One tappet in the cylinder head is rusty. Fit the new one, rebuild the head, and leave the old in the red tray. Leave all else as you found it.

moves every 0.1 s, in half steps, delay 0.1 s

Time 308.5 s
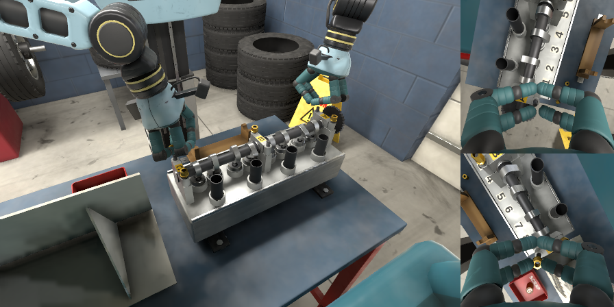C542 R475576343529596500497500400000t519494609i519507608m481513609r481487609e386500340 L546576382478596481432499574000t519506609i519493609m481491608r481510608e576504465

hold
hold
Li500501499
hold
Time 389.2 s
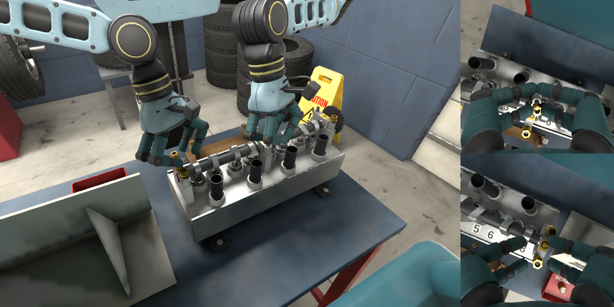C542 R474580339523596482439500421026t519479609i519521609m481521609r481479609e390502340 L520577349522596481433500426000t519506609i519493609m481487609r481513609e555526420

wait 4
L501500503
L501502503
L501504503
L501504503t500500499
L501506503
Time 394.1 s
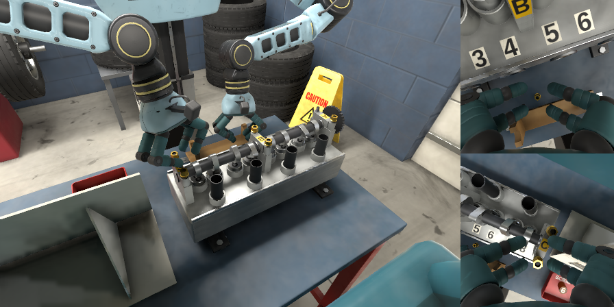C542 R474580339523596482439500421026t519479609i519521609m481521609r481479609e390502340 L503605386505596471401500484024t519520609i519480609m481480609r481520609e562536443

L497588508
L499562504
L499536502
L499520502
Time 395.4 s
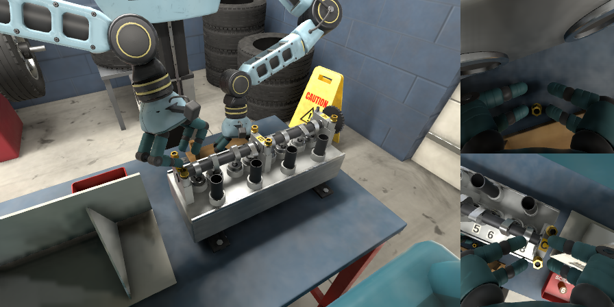C542 R474580339523596482439500421026t519479609i519521609m481521609r481479609e390502340 L502624387504596471401500485024t519520609i519480609m481480609r481520609e558543444

Lt500495500i500505500m500505500r500495500
Lt500495500i500505500m500505500r500495500
Lt500495500i500505499m500505500r500495500
Lt500495500i500505500m500505501
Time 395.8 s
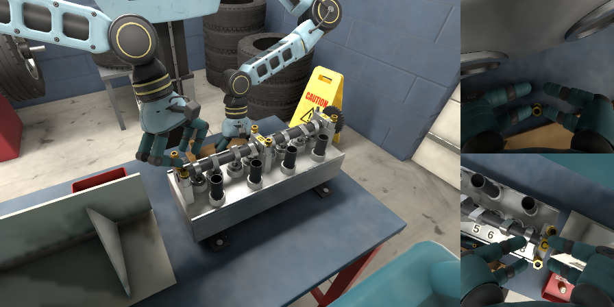C542 R474580339523596482439500421026t519479609i519521609m481521609r481479609e390502340 L502624388504596471401500485013t519514609i519485609m481486609r481515609e558543444

Lt500495500i500505500m500499500r500501500
Lt500495500i500505500
Lt500495500i500505500
Lt500499500i500501500m500501500r500499500
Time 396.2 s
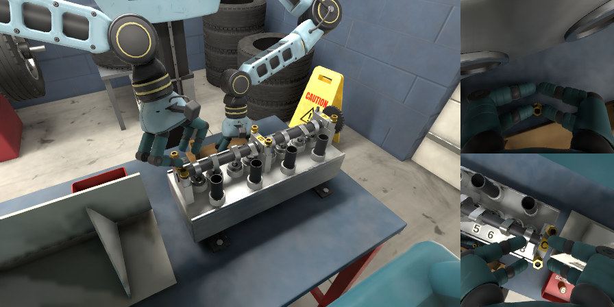C542 R474580339523596482439500421026t519479609i519521609m481521609r481479609e390502340 L502624388504596471401500485001t519508609i519491609m481487609r481514609e558543444

Lt500500499i500502498m500504499r500497499
Li500501498m500503499
Lt500499498i500502497m500504498r500496498
Lt500498498i500503497m500505497r500495497
Lt500499499i500501499m500503498r500497498
L500498500m500502499r500498499
L499494502
L499492502
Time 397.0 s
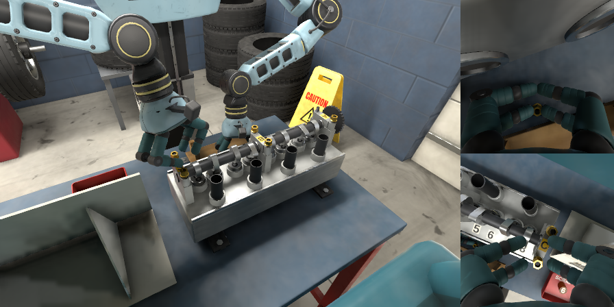C542 R474580339523596482439500421026t519479609i519521609m481521609r481479609e390502340 L502624387504596471401500485000t519506608i519493608m481488609r481513609e558543444

L501488503
L499486502
L499482502
L499482502
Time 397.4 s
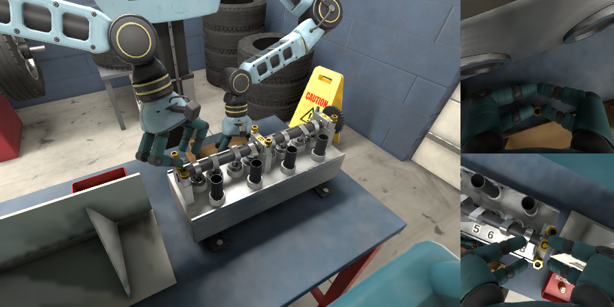C542 R474580339523596482439500421026t519479609i519521609m481521609r481479609e390502340 L502622388504596471401500485000t519506608i519493608m481488609r481513609e558543444

L502482501
L500486500
L499490502
L499494502
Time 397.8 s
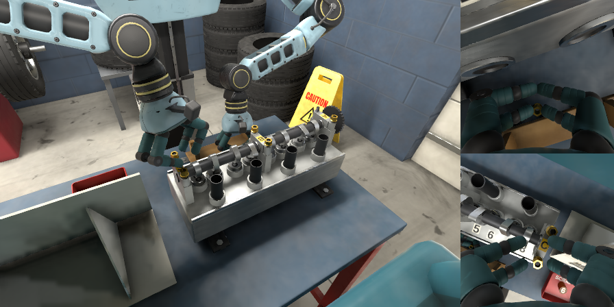C542 R474580339523596482439500421026t519479609i519521609m481521609r481479609e390502340 L502620387504595471401500485000t519506608i519493608m481488609r481513609e559542445

hold
hold
hold
hold
L501480503500502500500
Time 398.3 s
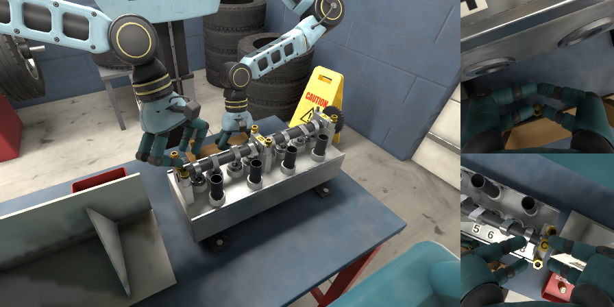C542 R474580339523596482439500421026t519479609i519521609m481521609r481479609e390502340 L502619387504596471401500485000t519506608i519493608m481488609r481513609e559542444

L502460501500504500500
L504430501500512500500
L513408499500522500500
L531394497500532500500
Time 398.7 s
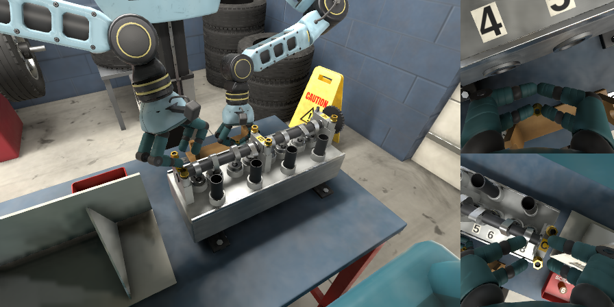C542 R474580339523596482439500421026t519479609i519521609m481521609r481479609e390502340 L503612387503595470401500489000t519506608i519493608m481488609r481513609e561539445

L549390495501540498500
L568394493501544498500
L580398491503546499500
L592406489502546501500
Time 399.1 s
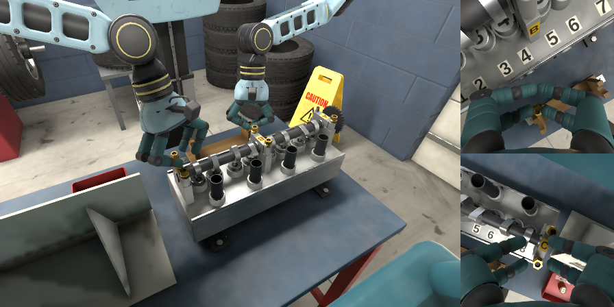C542 R474580339523596482439500421026t519479609i519521609m481521609r481479609e390502340 L511594386497596471401500511000t519506608i519493608m481488609r481513609e569528449

L598412487502546501500
L607422485500546500500
L612430484500544500500
L614446485500544500500
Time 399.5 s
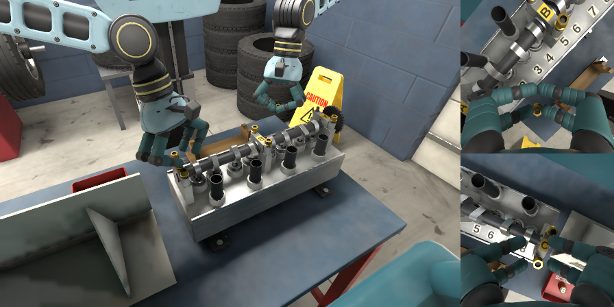C542 R474580339523596482439500421026t519479609i519521609m481521609r481479609e390502340 L527581384490596473407500536000t519506608i519493608m481488609r481513609e574515460

L609462484500540500500
L585484488500532500500
L560502493500522500500
L534510496
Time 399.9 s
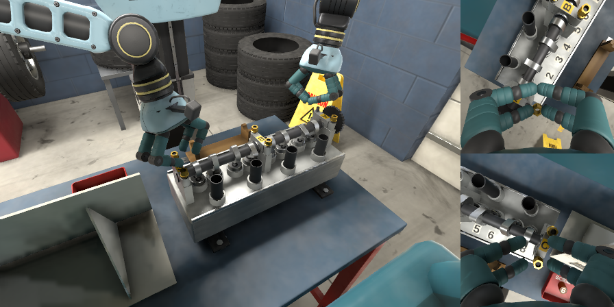C542 R474580339523596482439500421026t519479609i519521609m481521609r481479609e390502340 L544575382484596476416500555000t519506608i519493608m481488609r481513609e575509467

L517510500498506499500
hold
L502502501
hold
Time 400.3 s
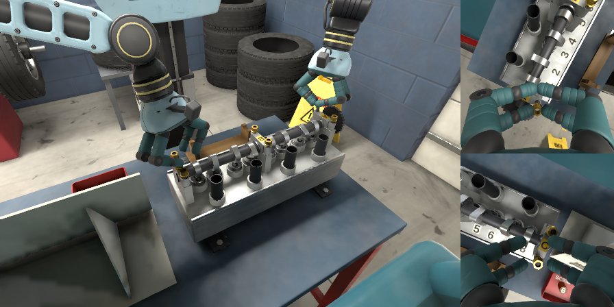C542 R474580339523596482439500421026t519479609i519521609m481521609r481479609e390502340 L547577381483595476419500558000t519506608i519493608m481488609r481513609e575510467

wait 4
L496500499
hold
L496502499
L496504502
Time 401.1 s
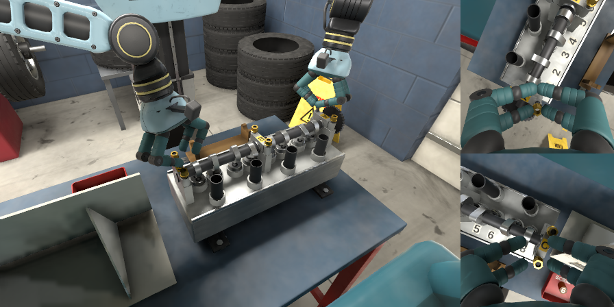C542 R474580339523596482439500421026t519479609i519521609m481521609r481479609e390502340 L547577381483595476419500558000t519506608i519493608m481488609r481513609e575510467

L496506502
L497506501
L499508502
L499508502500502500500
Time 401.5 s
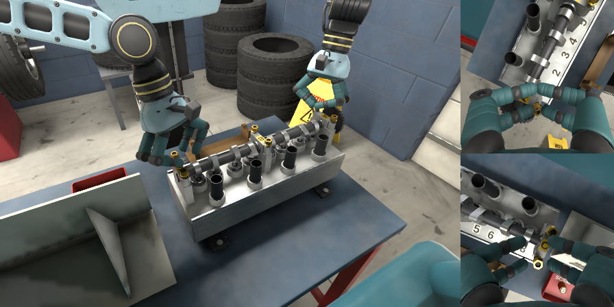C542 R474580339523596482439500421026t519479609i519521609m481521609r481479609e390502340 L547578381483595476419500558000t519506608i519493608m481488609r481513609e575510467

L498508503500508500500
L497506505500520500500
L493504507501544498500
L491504510501570498500
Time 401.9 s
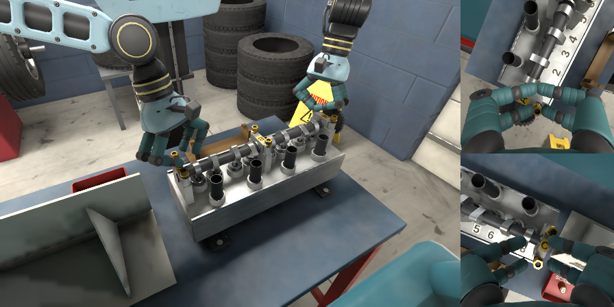C542 R474580339523596482439500421026t519479609i519521609m481521609r481479609e390502340 L547579381482595477421500561000t519506608i519493608m481488609r481513609e575511467

L491502513500588500500e501498474
L490500515500590500500
L492500512500566500500
hold
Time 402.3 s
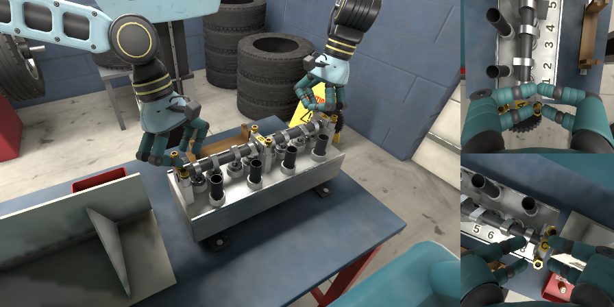C542 R474580339523596482439500421026t519479609i519521609m481521609r481479609e390502340 L545580383474596486454500589000t519506608i519493608m481488609r481513609e575511464

hold
L499498502500504500500
hold
hold
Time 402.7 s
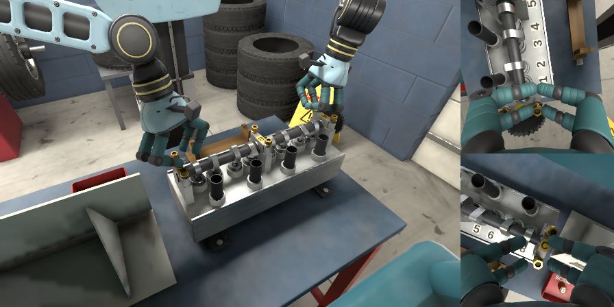C542 R474580339523596482439500421026t519479609i519521609m481521609r481479609e390502340 L545580384472596491468500595000t519506608i519493608m481488609r481513609e575511462

hold
Lt500501500i500499500m500501499r500499499
Lt500507501i500494501m500497500r500502500
Lt500512501i500488501m500493500r500506500
Lt500513501i500488501m500492500r500507500
Lr500506500
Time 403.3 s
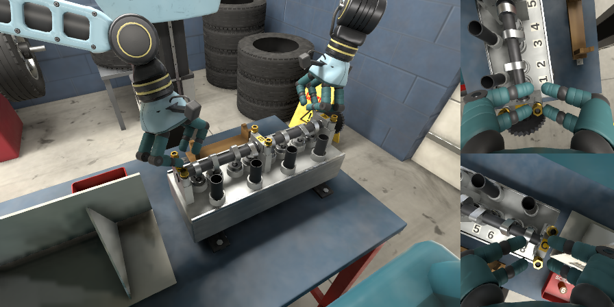C542 R474580339523596482439500421026t519479609i519521609m481521609r481479609e390502340 L545580384472596491468500595013t519515609i519486609m481484609r481517609e575511462

Li500495500
hold
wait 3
R494476506 L502474504
R487456508 L510448507
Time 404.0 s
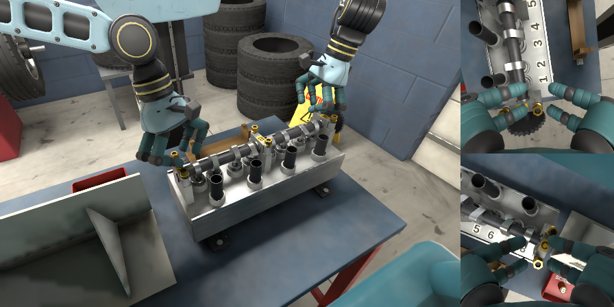C542 R474580339523596482439500421026t519479609i519521609m481521609r481479609e390502340 L545580384472596491468500595026t519521609i519479609m481479609r481521609e575511462

R476444518 L522430510
R466448523 L532430514
R471464522 L525450512
hold
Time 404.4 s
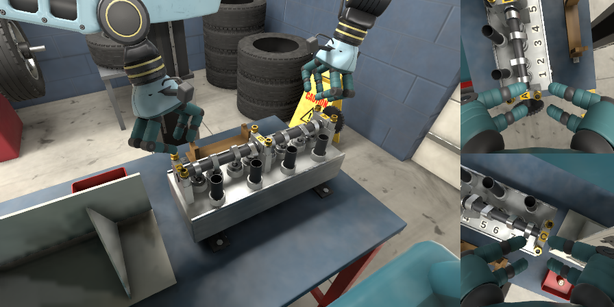C542 R472572341524595482439500421026t519479609i519521609m481521609r481479609e385499341 L548571385472596490468501595026t519521609i519479609m481479609r481521609e575508465

L505490503
hold
hold
hold
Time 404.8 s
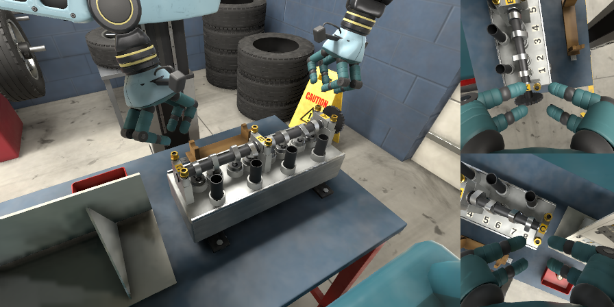C542 R470570343523596482439500421026t519479609i519521609m481521609r481479609e383498341 L550568386472596491468500595026t519521609i519479609m481479609r481521609e575507466

Lt500502503i500499503m500498503r500501503
Lt500511513i500489513m500489513r500511513
Lt500525520i500473521m500473521r500527521
Lt500538518i500462519m500462519r500538519
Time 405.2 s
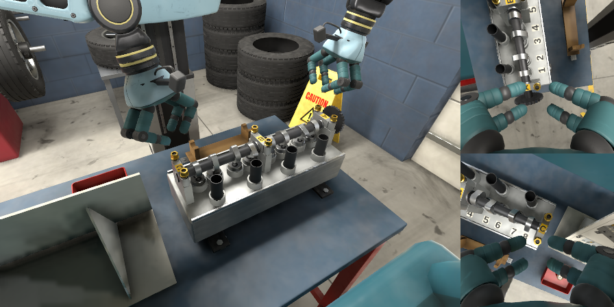C542 R470570343523596482439500421026t519479609i519521609m481521609r481479609e383498341 L550568386472596491468500595032t519525614i519476613m481476613r481524613e575507466

Lt500533509i500467511m500467511r500533511
Lt500519502i500478503m500478503r500522503
Lt500507499i500490499r500510499
Li500496499m500496499
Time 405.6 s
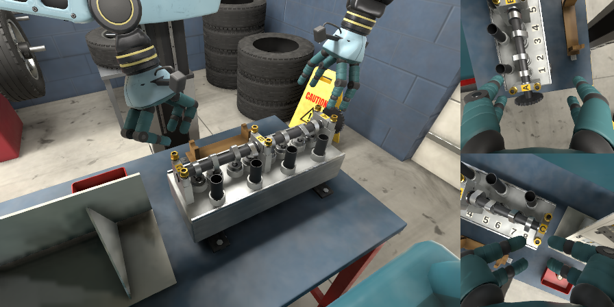C542 R470570343523596482439500421026t519479609i519521609m481521609r481479609e383498341 L550568386472596491468500595110t519564631i519438632m481438632r481562632e575507466

hold
Rt500498503i500502503m500501503r500498503
Rt500489513i500511513m500511513r500489513
Rt500475520i500528521m500527521r500473521
Rt500462518i500538519m500538519r500462519
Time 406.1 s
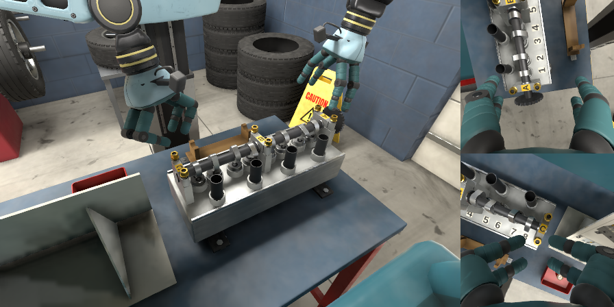C542 R470570343523596482439500421032t519475614i519524613m481524613r481476613e383498341 L550568386472596491468500595112t519566631i519434631m481434631r481566631e575507466

Rt500468509i500533510m500533510r500467510
Ri500522502m500522503r500478503
Rt500493499m500510499
Rr500496500
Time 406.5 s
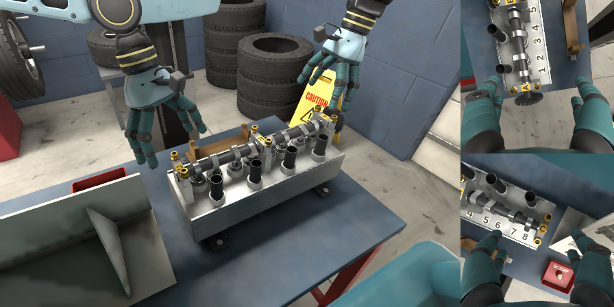C542 R470570343523596482439500421109t519437631i519562632m481562632r481438631e383498341 L550568386472596491468500595112t519566631i519434631m481434631r481566631e575507466

hold
R497496501t500512500i500488500m500488500r500512500 L497490501500492500500t500488500i500512500m500512500r500488500
R497488501 L497474501500474500500
R499482502500494500500t500511500i500489500m500488500r500510499 L498468503500448500500t500488500i500511500m500512500r500488500
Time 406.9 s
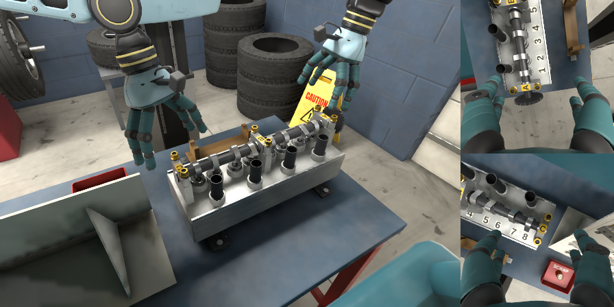C542 R470570343523596482439500421104t519441632i519561632m481560631r481440632e383498341 L550567386472596490466500594103t519559631i519440632m481440631r481560631e575507466

R499478502500488500500t500511500i500490500m500489500r500509499 L496474507500420500500t500489500i500510500m500511500r500489500
R501482503500480500500t500511500i500489500m500489500r500510500 L494488508500396500500t500488500i500511500m500511500r500489500
R501486503500476500500t500511500i500489500m500489500r500511500 L494496506500382500500t500488500i500511500m500511500r500489500
R502492501500470500500t500511500i500490500m500489500r500511500e496490502 L492502504499374502500t500489500i500510500m500511500r500489500
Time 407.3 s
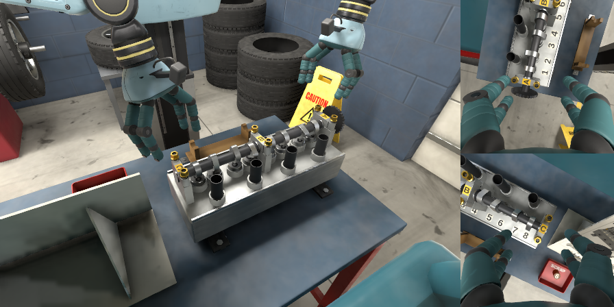C542 R470567343524596484445500417076t519455631i519548632m481546631r481452631e382497341 L550564386480596479428500570076t519545631i519453632m481453631r481547631e575505472

R502494501500468500500t500511500i500490500m500489500r500510500 L491504503499370502500t500488500i500510500m500511500r500489500
R502498501500464500500t500511500i500489500m500489500r500511500 L492504504497368501500t500488500i500511500m500511500r500489500
R503498502500462500500t500512500i500489500m500488500r500511500 L491504503498368499500t500488500i500511500m500512500r500488500e504502476
R503502502500460500500t500512500i500489500m500488500r500511500 L491504503498368499500t500488500i500512500m500512500r500488500e507504461
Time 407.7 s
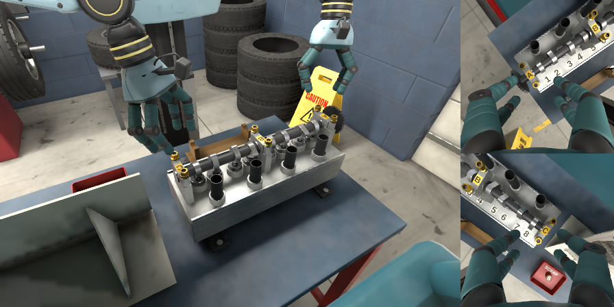C542 R470566343527596489461500408052t519468631i519536632m481534631r481464632e382496342 L549564386499596471400500504049t519530631i519464632m481465631r481535631e575505475

R503502502500458500500t500511500i500487500m500487500r500512500 L492504502498368499500t500492500i500513500m500512500r500488500
R503504502500456500500t500506500i500487500m500492500r500513500 L493504500498368499500t500494500i500512500m500511500r500489500
R505504503501456498500t500504499i500493499m500494499r500506499 L493504500498368499500i500507500m500506500r500494500
R505504503501456498500i500495499m500496499r500506499 L494504501500368500500t500498499i500503499m500503499r500497499
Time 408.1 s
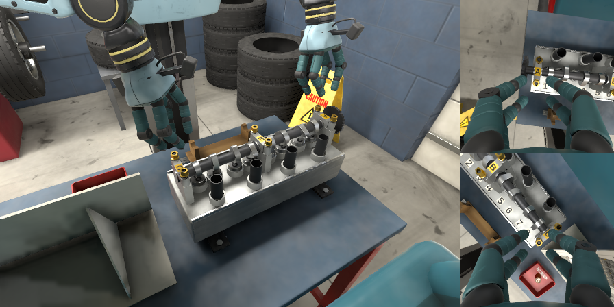C542 R471567343528596495484500401026t519480631i519522632m481522631r481477632e381496342 L549565387519596478423500436025t519520631i519478632m481479631r481521632e575507467

R503504502500456500500t500505499i500495498m500494498r500505498 L494504501500368500500t500494498i500508497m500507497r500493497
R502504504500456500500t500501500i500498500m500498500r500503500 L494502501500368500500t500499500i500502500m500502500r500498500e489518420
R502506504500458500500t500502500i500495499m500496499r500504499 L494504501498368499500i500501500
R504506505500460500500t500498501i500500501m500501501r500500501 L494504501501368498500
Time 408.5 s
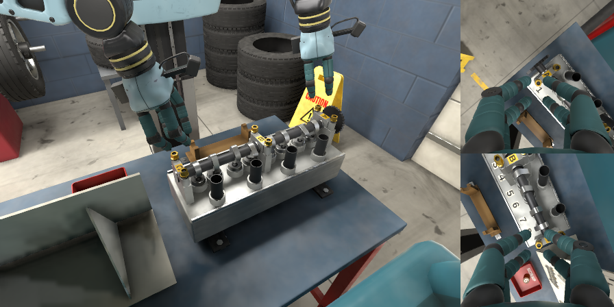C542 R472567344529596503509500400019t519483631i519518631m481517630r481482630e382497342 L549566387528596496487500401017t519516630i519483631m481483630r481517630e575510455

R503508502500462500500 L494504501501368498500
R503508502500466500500 L497504501500368500500e488502453
R503512502501468498500i500501500 L497504501500368500500
R502514504501472498500 L499504502500368500500e494494477
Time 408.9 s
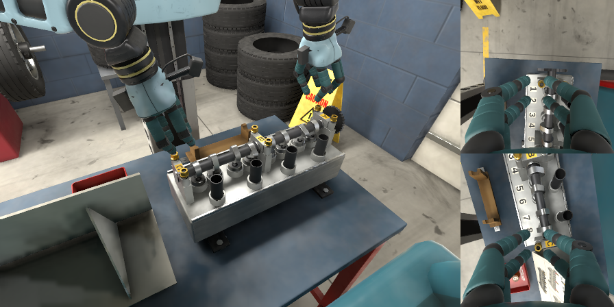C542 R473569344527596509530500405020t519482631i519518631m481518631r481482631e383498341 L548567387523596517558500419019t519518631i519482631m481482631r481518631e573513445

R502518504500476500500 L498504503501368498500
R502520504498482499500 L499504504501368498500
R501522503498488499500 L499506504500368500500
R499520502 L501504506500370500500
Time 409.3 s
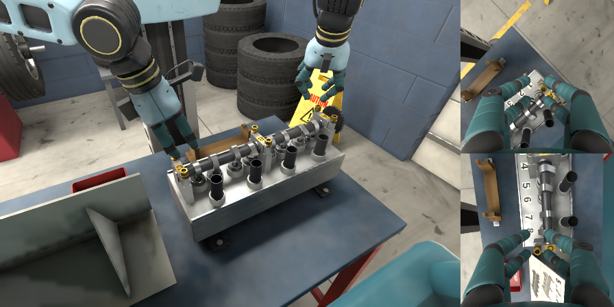C542 R473571344526596513542501409020t519482631i519518631m481518631r481482631e385500341 L547568388508596528596500471020t519518631i519482631m481482631r481518631e572512443

R499514502500496500500 L499506504500370500500
R499510502 L499508504500374500500
L499514504500384500500
R499504502 L501522506500406500500
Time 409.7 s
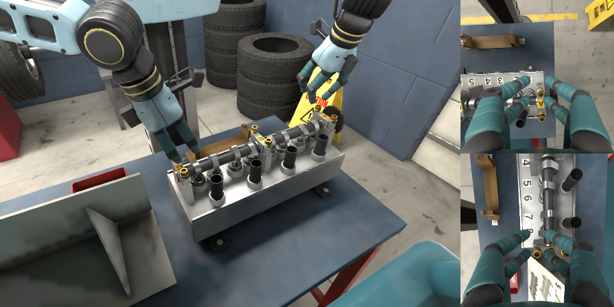C542 R473575344526596513544500410020t519482631i519518631m481518631r481482631e385501341 L547569388485596526587500550020t519518631i519482631m481482631r481518631e573514447

L499532504500436500500
L498532503500464500500
L499526502498482499500
L499516502
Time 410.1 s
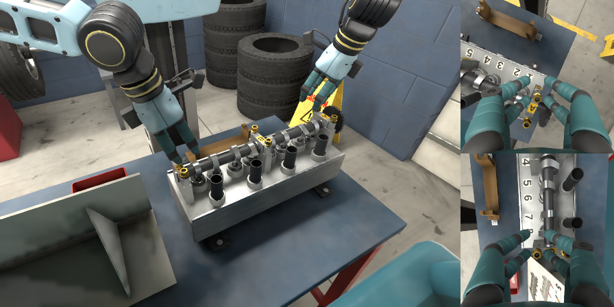C542 R474575344526596513545500410020t519482631i519518631m481518631r481482631e385501341 L547574388477596519563499578020t519518631i519482631m481482631r481518631e573516453

L499508502500496500500
hold
hold
hold
hold
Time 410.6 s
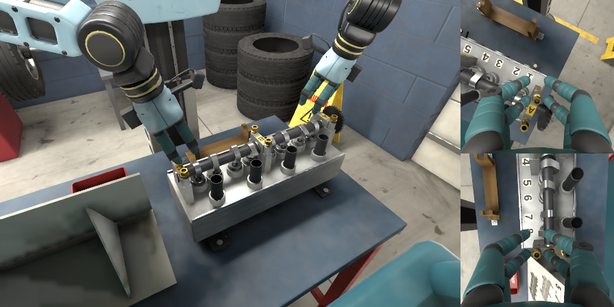C542 R474575344526596513545500410020t519482631i519518631m481518631r481482631e385501341 L547576388477595519561499579020t519518631i519482631m481482631r481518631e573516453

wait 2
Rt500506500i500495500m500495500r500506500 L498496503t500495500i500505500m500506500r500494500
R496498502 L498496503498502499500
R496498502500502500500t500506500i500495500m500495500 Lt500495500m500506500r500494500
Rt500504500i500495500m500495500r500505500 Lt500496500i500505500m500505500r500496500
Rt500503499i500497499m500496499r500505498 L497498501500502500500t500498499i500503499m500505498r500495498
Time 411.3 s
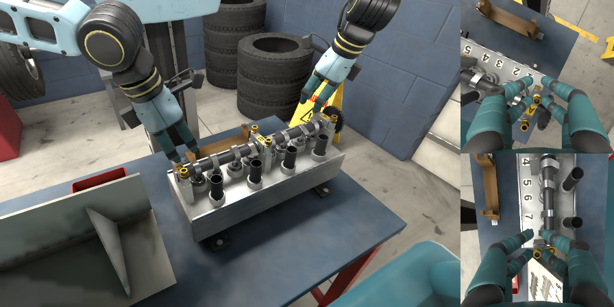C542 R473575344526596513544500410009t519488631i519513631m481514631r481486632e385501341 L547575388477596518562500579010t519513631i519486631m481486632r481513632e573516453

R499500502500502500500t500507497i500490496m500489496r500512495 Lt500494497i500510496m500512495r500488495
R499500502500504500500t500501500i500498500m500497500r500504499 L499500502500504500500t500490495i500516492m500519490r500481490
R499500502500508500500i500500501m500497500 L499498502500508500500t500490495i500516491m500521489r500479489
R500498500500518500500m500496500r500504500 L499498504500518500500t500492496i500513493m500522489r500478489
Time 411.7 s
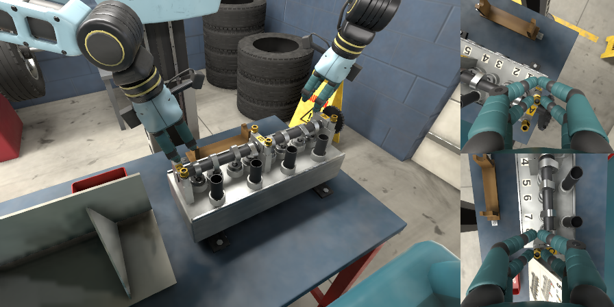C542 R473575344526596513543501410000t519492630i519508630m481513632r481487632e385501341 L547575388477596519563500578000t519507628i519495628m481488631r481512631e573516453

R499500497500534500500m500495499r500505499e498494499 L501498506500534500500t500498499i500504498m500513494r500487494
R500500493500568500500t500499500r500506499 L506498506500570500500t500505502i500494502m500504498r500496498
R499500490498600499500m500494498r500506498 L509498508500604500500i500494502
R498500489498624499500r500507498 L512498508503630499500
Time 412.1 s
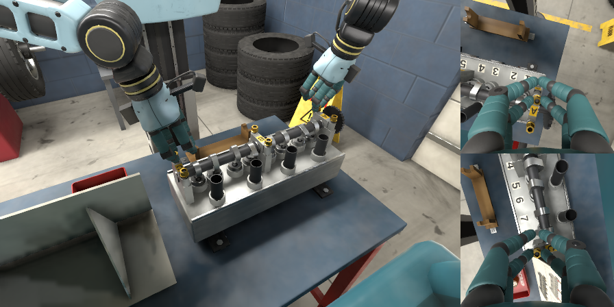C542 R474575343528596506519501402003t519490631i519510631m481512632r481487632e385500341 L548575389483596524580500560000t519509629i519493628m481487631r481512631e573516452

R496500488498634499500r500507497e515496496 L514498505507640500500t500496498i500505498m500513495r500487495e492490454
R493500488500638500500m500493497r500508497 L513496499516644498500t500489495i500515493m500521490r500479490
R491500489498640499500 L512496496522646496500t500487494i500518491m500524488r500476488e489474442
R488500489498642499500m500492497r500509497 L508494491524646490500t500492496i500513493m500523488r500477488e489460444
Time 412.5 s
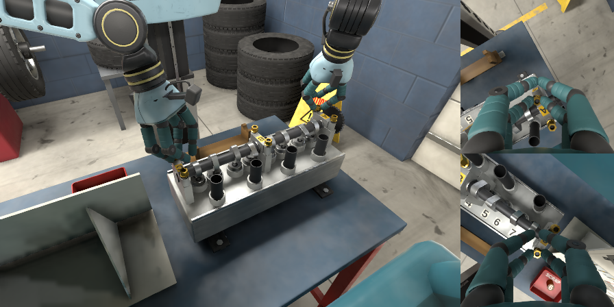C542 R473575340524596485448500414004t519490631i519510631m481513632r481487632e386500340 L551575390505594533599499486000t519507628i519495627m481488631r481512631e572515445

R487500491498642499500 L507494490524646485500t500498499i500504497m500514493r500485493e489454449
R484500494498642499500m500491496r500509496 L505496489520646482500t500505502i500494502m500505498r500495498e494460469
R482500498498640499500r500510496 L502496489515646481500t500505502i500493502m500504499r500496499e499468490
R482500502498640499500m500490496 L499496490507646486500e512472525
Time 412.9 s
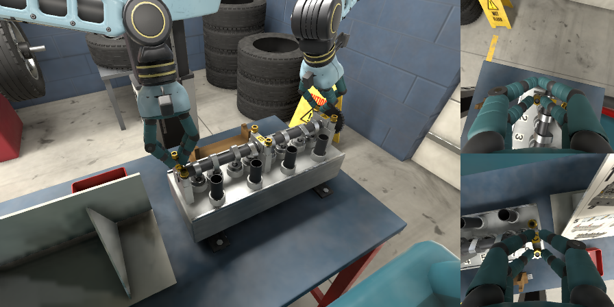C542 R471575338507596472403500477004t519490631i519510631m481512632r481488632e394501339 L553575388539588526557499418000t519509629i519493628m481487631r481512631e570509437

R482498505499640502500r500511496 L499498490504646491500t500497499i500505498m500513495r500487495e522472556
R484500509499640502500m500490496 L497498491501646496500t500489495i500516492m500522489r500479489e527478586
R486500510499640502500r500512495 L496498492501646498500t500488494i500518491m500524487r500477487e526486612
R488500514499640502500m500489496 L493498493502646504500i500513493
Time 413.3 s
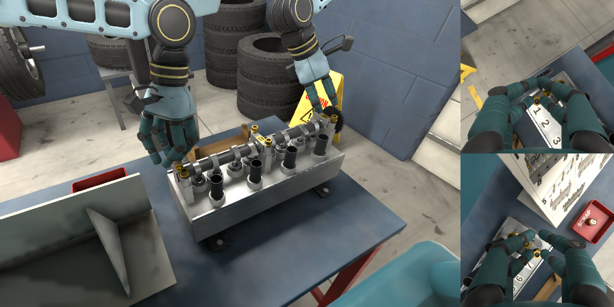C542 R468575339487596474410500545004t519490631i519510631m481512632r481487632e402504338 L554575385551586494488500401000t519507629i519494627m481488631r481511631e573505444

R490498515499638502500r500512495 L493500493506646509500t500498499i500504498m500515493r500486493
R492500516500638500500r500513495 L492500494514646512500t500505502i500494502m500505498r500496498
R495500518500638500500m500488495 L490500493518646512500t500506502i500493503m500504499r500496499
R498500518500640500500m500487495 L487500494522644510500r500496499
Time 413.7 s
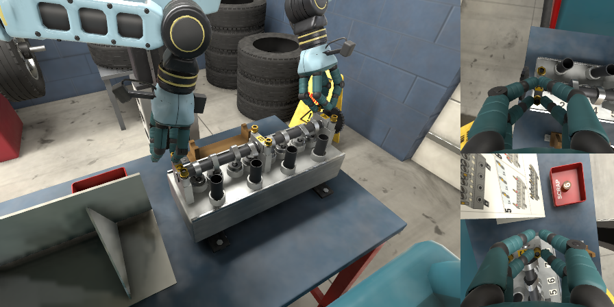C542 R466575342472596494478500597004t519490631i519510631m481512632r481488632e406508339 L552575383524590462413502450000t519509629i519493627m481488631r481513631e576503464

R500500517500640500500r500514494 L486500496524644507500t500496498i500504498m500513495r500487495
R504500515500640500500 L485498497521644502500t500489495i500515492m500521489r500479489
R507500514500640500500m500487494r500515494e483514500 L483498500517646500500t500487495i500518491m500523488r500476488e502486468
R509498511500640500500m500486494 L484498506510646499500t500492496i500513493e502490461
